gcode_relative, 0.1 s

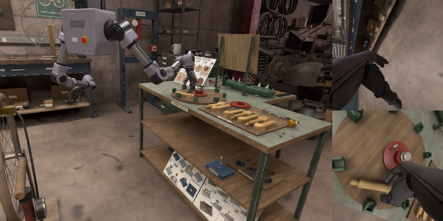R 422 -502 869, -59 14 -80, 64 -52 -56, 33, tips 15 23 124, 23 72 125, 5 70 125, -11 40 66, -27 38 59. L 188 445 668, -52 1 -85, -22 -97 12, 96, tips 15 12 123, 26 -105 124, 5 -106 125, -16 -106 122, -40 -102 103. Base. Camera -982 -1096 1232, 83 45 -33, 49 -87 4

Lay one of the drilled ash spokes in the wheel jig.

T1 G91 G1 X-0.8 Y0.5 Z-0.4 A-2.6 B-1.3 C2.5 S34.1
